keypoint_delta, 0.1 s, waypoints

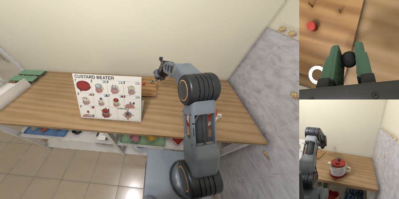R 69 488 653, -18 80 57, 95 0 30, 20. Base. Camera 627, 0 76 65, 100 0 0

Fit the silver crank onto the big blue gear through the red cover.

R585462470526500507489500493 B500500500
